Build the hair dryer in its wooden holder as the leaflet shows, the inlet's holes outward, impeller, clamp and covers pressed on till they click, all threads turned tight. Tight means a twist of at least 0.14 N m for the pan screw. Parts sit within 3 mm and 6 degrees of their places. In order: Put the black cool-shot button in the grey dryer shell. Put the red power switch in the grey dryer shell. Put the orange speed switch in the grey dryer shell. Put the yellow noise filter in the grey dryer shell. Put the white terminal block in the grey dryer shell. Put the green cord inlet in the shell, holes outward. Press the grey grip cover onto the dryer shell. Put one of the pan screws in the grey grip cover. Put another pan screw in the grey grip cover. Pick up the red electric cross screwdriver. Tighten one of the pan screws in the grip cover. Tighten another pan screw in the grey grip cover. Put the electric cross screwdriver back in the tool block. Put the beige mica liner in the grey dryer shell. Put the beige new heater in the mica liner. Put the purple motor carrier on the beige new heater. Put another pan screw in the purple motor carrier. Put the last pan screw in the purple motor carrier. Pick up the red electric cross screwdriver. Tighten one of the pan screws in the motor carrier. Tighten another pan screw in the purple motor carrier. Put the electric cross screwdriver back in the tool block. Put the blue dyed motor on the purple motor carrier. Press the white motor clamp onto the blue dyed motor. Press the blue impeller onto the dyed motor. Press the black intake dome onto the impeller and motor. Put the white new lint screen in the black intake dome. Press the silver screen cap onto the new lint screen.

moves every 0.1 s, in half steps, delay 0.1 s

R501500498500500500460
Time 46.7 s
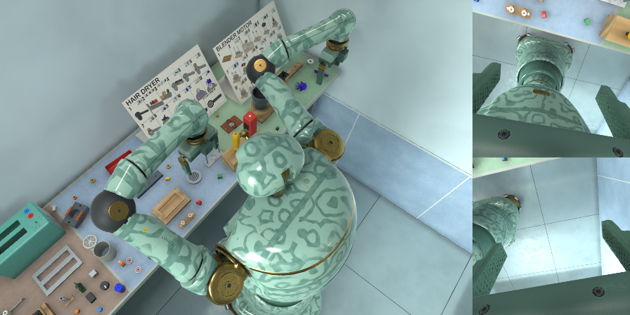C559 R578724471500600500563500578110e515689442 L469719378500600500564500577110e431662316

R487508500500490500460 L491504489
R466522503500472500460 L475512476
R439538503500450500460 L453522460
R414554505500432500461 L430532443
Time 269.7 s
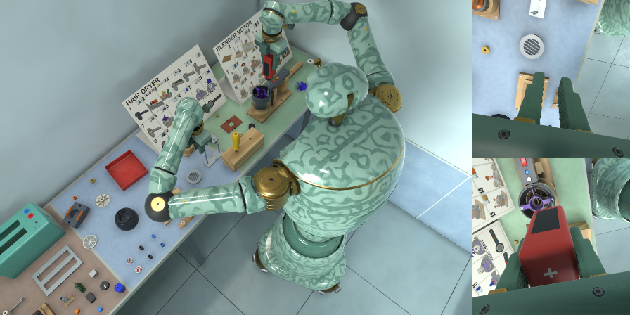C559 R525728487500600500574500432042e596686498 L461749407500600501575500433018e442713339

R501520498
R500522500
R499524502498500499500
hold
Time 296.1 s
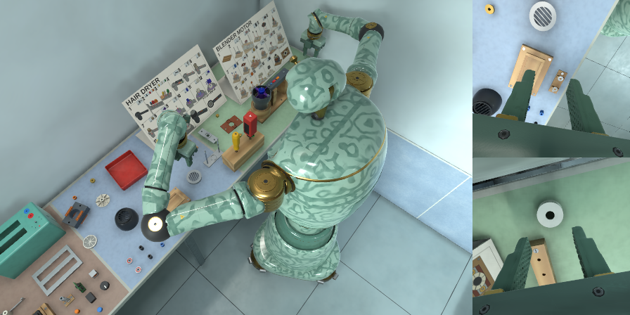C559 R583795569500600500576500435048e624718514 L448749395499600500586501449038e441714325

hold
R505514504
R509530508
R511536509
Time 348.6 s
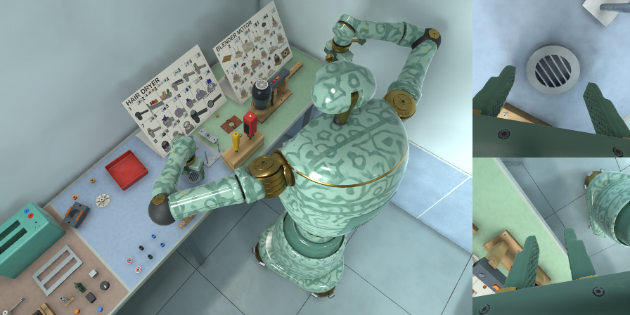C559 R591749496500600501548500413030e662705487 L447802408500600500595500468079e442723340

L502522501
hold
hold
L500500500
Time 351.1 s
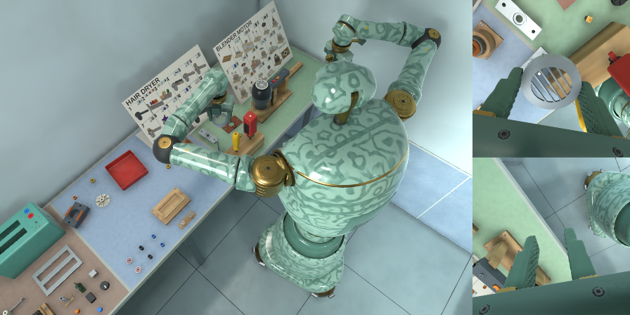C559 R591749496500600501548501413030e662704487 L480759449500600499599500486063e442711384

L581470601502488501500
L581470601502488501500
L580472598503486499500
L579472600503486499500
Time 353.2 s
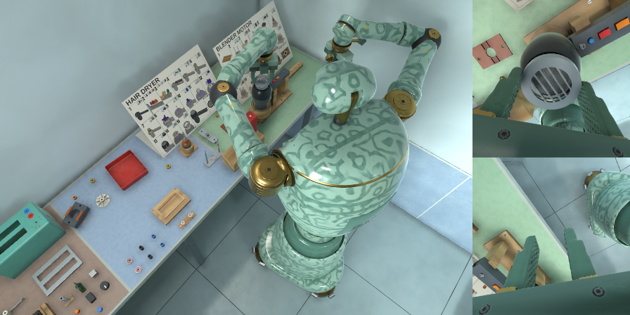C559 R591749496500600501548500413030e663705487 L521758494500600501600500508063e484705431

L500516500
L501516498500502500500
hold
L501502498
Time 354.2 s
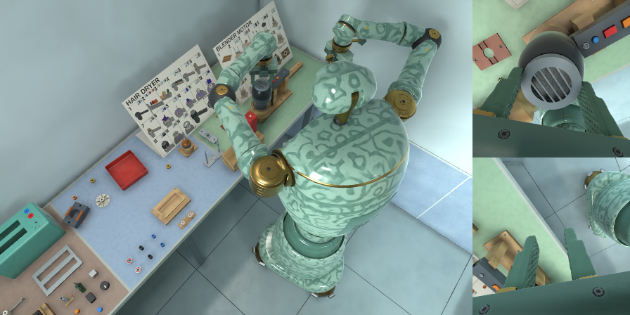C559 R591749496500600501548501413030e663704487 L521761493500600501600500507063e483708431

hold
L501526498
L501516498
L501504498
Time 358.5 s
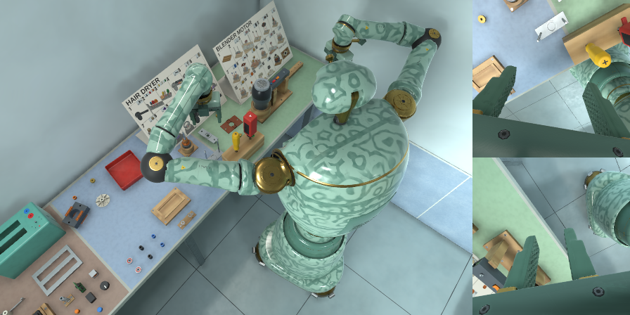C559 R591749496500600501548501413030e663704487 L468734426500600500600500507077e441697361

hold
hold
hold
hold
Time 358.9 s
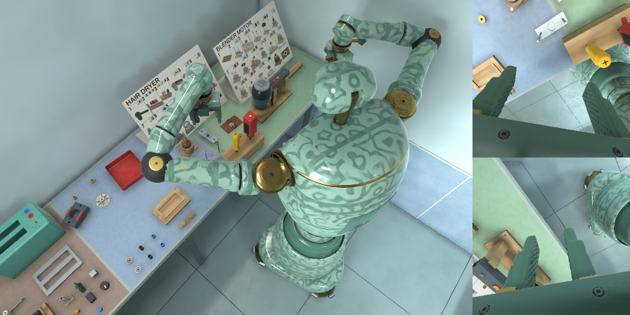C559 R591749496500600501548501413030e663704487 L468734426500600500600500507077e441697361

done
